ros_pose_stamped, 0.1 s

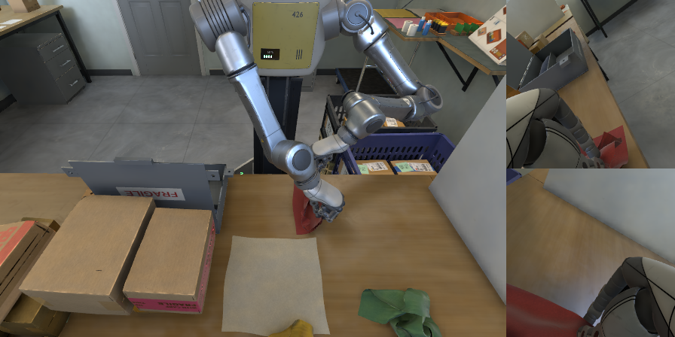R 648 105 70, -1 -4 -100, 27 96 -4, 0, tips 17 43 133, 18 59 134, 7 49 68, -11 47 60. L 456 119 69, 1 -1 -100, -14 99 -1, 0, tips 17 -43 133, 18 -58 134, 7 -49 68, -11 -46 60. Base. Camera 1099 -71 682, -72 -3 -69, -3 100 -1
right_pose: {position: {x: 0.6479, y: 0.1055, z: 0.0698}, orientation: {x: -0.138, y: -0.990, z: 0.019, w: 0.003}}
right_gripper: {position: 0.0000}
right_thumb: {thumb_x: 0.0174, thumb_y: 0.0431, thumb_z: 0.1330}
right_index: {index_x: 0.0176, index_y: 0.0592, index_z: 0.1343}
right_middle: {middle_x: 0.0069, middle_y: 0.0488, middle_z: 0.0678}
right_ring: {ring_x: -0.0109, ring_y: 0.0469, ring_z: 0.0604}
left_pose: {position: {x: 0.4560, y: 0.1189, z: 0.0689}, orientation: {x: -0.071, y: 0.997, z: -0.004, w: 0.003}}
left_gripper: {position: 0.0000}
left_thumb: {thumb_x: 0.0173, thumb_y: -0.0425, thumb_z: 0.1334}
left_index: {index_x: 0.0183, index_y: -0.0577, index_z: 0.1340}
left_middle: {middle_x: 0.0070, middle_y: -0.0485, middle_z: 0.0680}
left_ring: {ring_x: -0.0112, ring_y: -0.0462, ring_z: 0.0604}
base: {forward: 0.0000, left: 0.0000, turn_left: 0.000}

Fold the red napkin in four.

right_pose: {position: {x: 0.6504, y: 0.1056, z: 0.0959}, orientation: {x: -0.138, y: -0.990, z: 0.020, w: 0.003}}
right_thumb: {thumb_x: 0.0174, thumb_y: 0.0511, thumb_z: 0.1300}
right_index: {index_x: 0.0188, index_y: 0.0514, index_z: 0.1314}
right_middle: {middle_x: 0.0069, middle_y: 0.0487, middle_z: 0.0676}
right_ring: {ring_x: -0.0109, ring_y: 0.0470, ring_z: 0.0604}
left_pose: {position: {x: 0.4590, y: 0.1188, z: 0.0960}, orientation: {x: -0.071, y: 0.997, z: -0.003, w: 0.002}}
left_thumb: {thumb_x: 0.0182, thumb_y: -0.0513, thumb_z: 0.1306}
left_index: {index_x: 0.0193, index_y: -0.0510, index_z: 0.1318}
left_middle: {middle_x: 0.0070, middle_y: -0.0482, middle_z: 0.0679}
left_ring: {ring_x: -0.0112, ring_y: -0.0457, ring_z: 0.0604}
base: {forward: 0.0000, left: 0.0001, turn_left: 0.000}
